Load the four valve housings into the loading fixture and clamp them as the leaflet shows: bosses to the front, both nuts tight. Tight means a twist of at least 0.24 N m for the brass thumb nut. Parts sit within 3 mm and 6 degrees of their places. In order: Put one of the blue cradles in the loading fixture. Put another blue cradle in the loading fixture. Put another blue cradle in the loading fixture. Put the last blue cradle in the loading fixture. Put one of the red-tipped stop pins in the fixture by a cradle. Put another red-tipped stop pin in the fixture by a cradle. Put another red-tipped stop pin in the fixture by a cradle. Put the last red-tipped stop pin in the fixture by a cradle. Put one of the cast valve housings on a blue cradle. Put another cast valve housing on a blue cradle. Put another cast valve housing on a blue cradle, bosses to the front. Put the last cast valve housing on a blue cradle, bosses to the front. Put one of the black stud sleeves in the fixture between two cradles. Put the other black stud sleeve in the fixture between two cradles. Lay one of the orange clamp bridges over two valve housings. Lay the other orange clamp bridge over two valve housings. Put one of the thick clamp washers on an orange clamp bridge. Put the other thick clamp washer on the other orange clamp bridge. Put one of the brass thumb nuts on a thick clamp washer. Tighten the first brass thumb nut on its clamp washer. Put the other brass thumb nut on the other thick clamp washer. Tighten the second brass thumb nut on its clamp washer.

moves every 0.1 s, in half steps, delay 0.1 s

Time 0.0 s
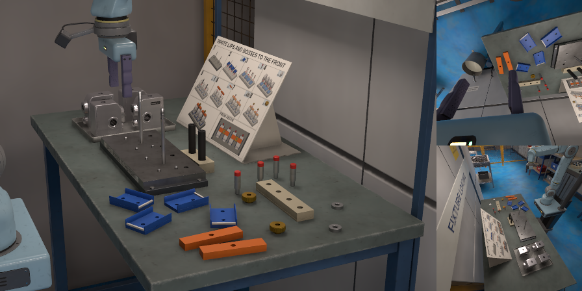C520 R452595587500600499458500591072e370536591

hold
R501512507500498500500
R501532519500494500500
R502558529500490500500
R502580533500486500497
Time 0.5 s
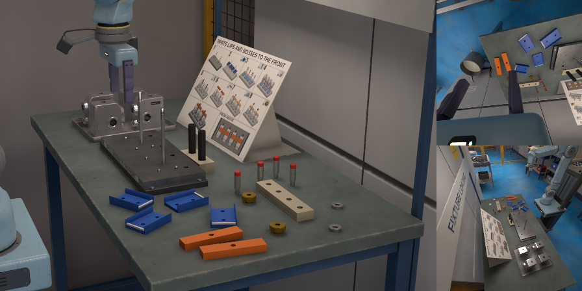C520 R452601590499600500454500589072e371535591

R503592536500484500500
R503596536500482500500
R503598536501482498500
R504600534501480498500
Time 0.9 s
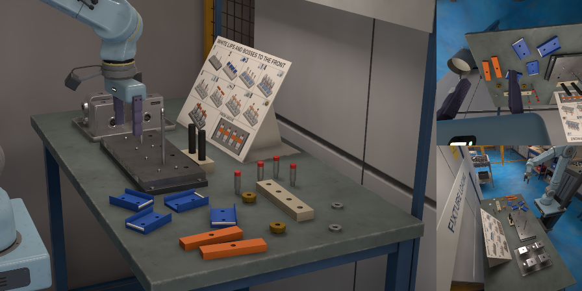C520 R452625599499600500441500581069e379535592

R502598533498480499500
R501598535498480499500
R503598536501480498500
R504598534501480498500
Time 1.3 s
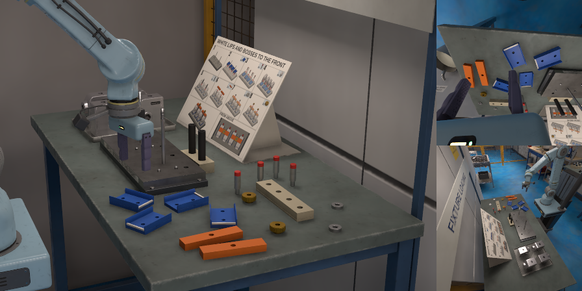C520 R453647607500600500429500571069e393537595

R503598536500482500500
R504590534500484500500
R501582531501486498500
R501566526501490498500
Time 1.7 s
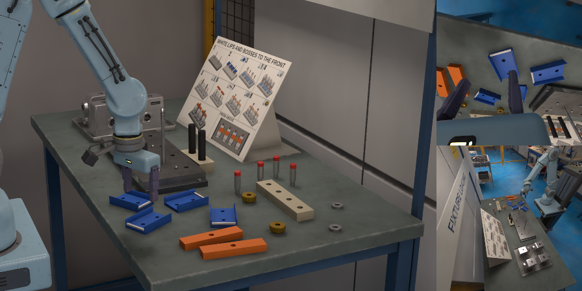C520 R453664613500600500422500563069e412542600

R501548519500494500500
R502532513
R501518507501498498500
hold
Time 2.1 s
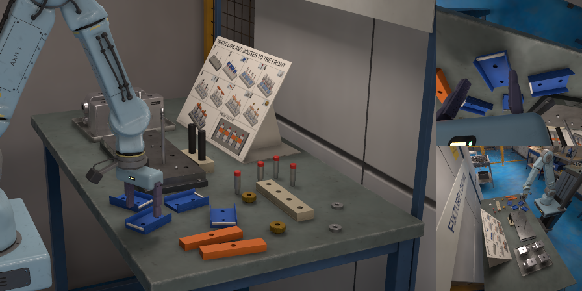C520 R453672616500600500420500560069e420546604

hold
R500500500
R497510498
R493522496
R496528495
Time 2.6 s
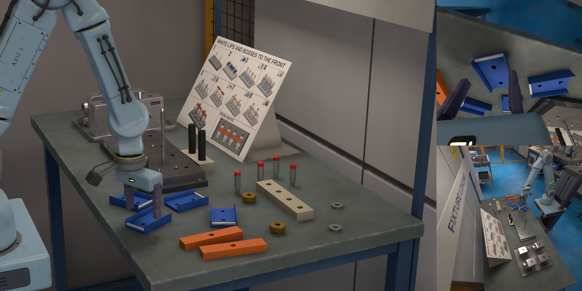C520 R452674616500600500420500560069e422547604

R498530496
R501526498
R500522500
R503514499
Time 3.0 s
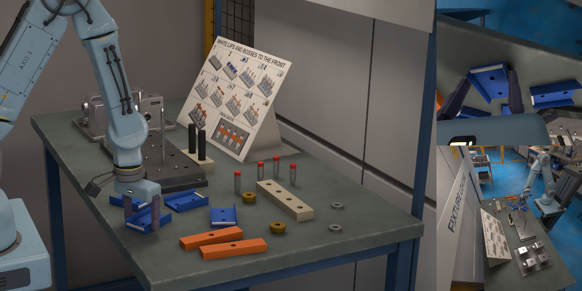C520 R452680615500600500420500560069e428551606

R504508498
hold
hold
R500500500498500499460
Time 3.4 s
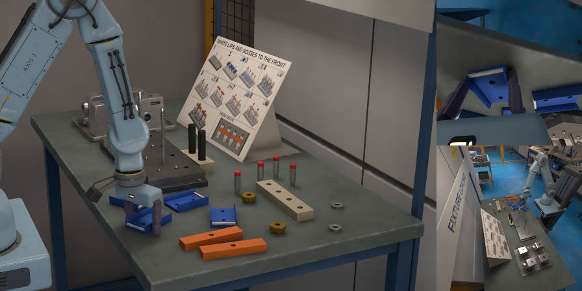C520 R452681615500600500420500560069e429551606

R500500500498500499460
R500500500500500500460
R500500500500500500460
R500500500499500502490
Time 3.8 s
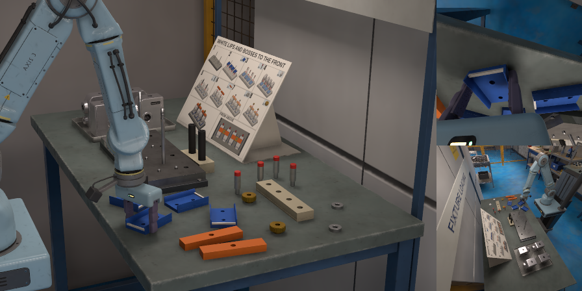C520 R453681615500600500420500560059e429551607

R500500500499500502490
R500500500500500500490
hold
hold
hold
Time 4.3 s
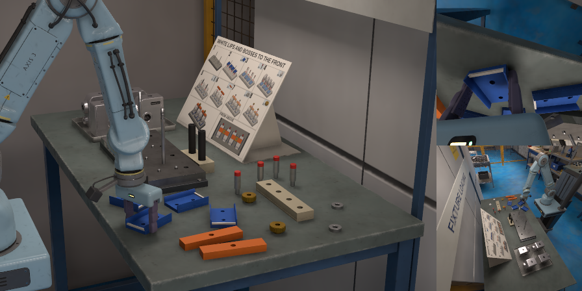C520 R452681615500600500420500560058e429551607

hold
R498478503
R495456513
R487446539500502500500
R479452569500506500500
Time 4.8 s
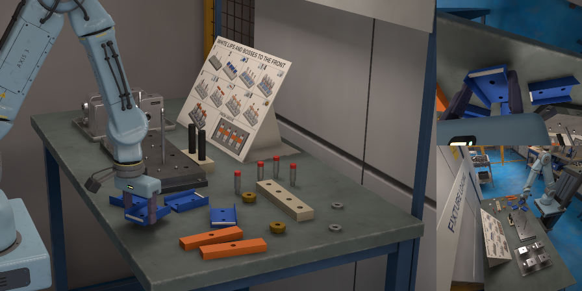C520 R451672621500600499421501561058e420547607

R473468588500510500500
R470482598502512501500
R469490602502514501500
R469494602500514500500
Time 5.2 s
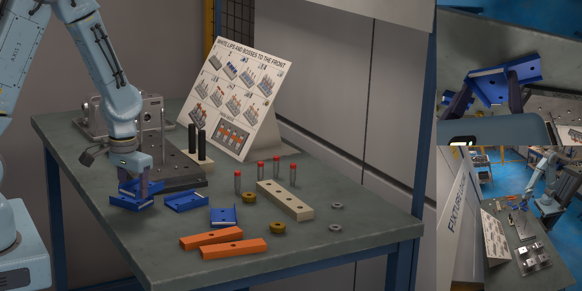C520 R444668642500600500427500569058e412545616

R471496603500516500500
R474498603502516501500
R474498602502518501500
R477500602500518500500
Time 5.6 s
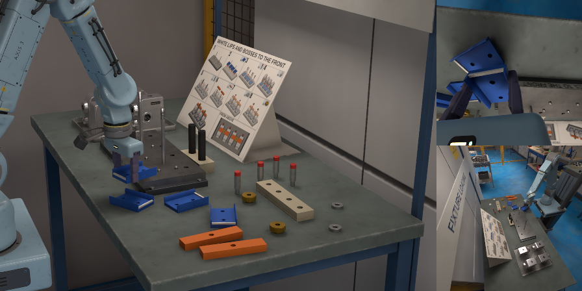C520 R439667661500600500435500576058e408548628

R480500604500518500500
R483500603500520500500
R490498602501522498500
R500498601501522498500
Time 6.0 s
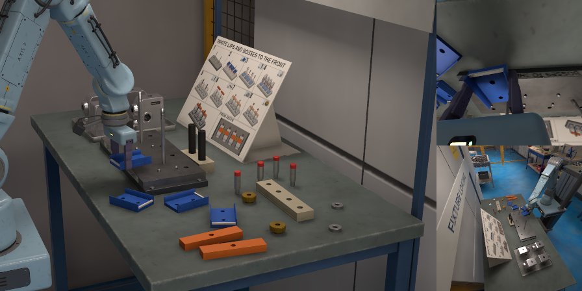C520 R436667687500600499450501586058e405553642

R521500588502520501500
R544500573502518501500
R556500551
R553498532500504500500
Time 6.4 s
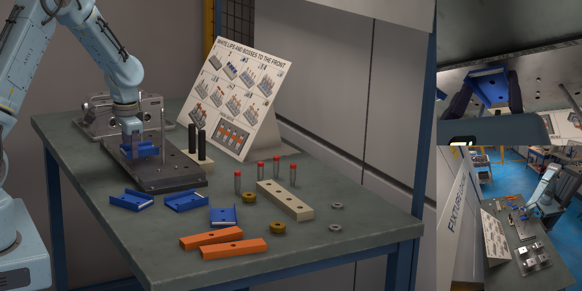C520 R443668700500600499459501591058e408561651

R540498518
R526500510
R513500505
hold
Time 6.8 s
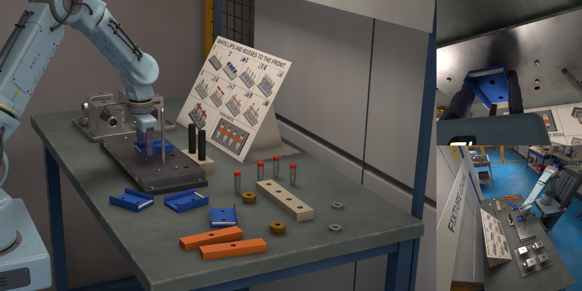C520 R449667703500600499459500591058e412564653

hold
hold
R496504495
R492508491499498497500
R492508493
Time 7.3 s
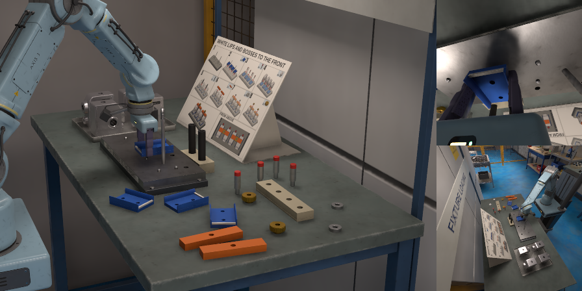C520 R448669702501600499458501591058e411563652

R498508496
R501512498
R500516500
R500514500
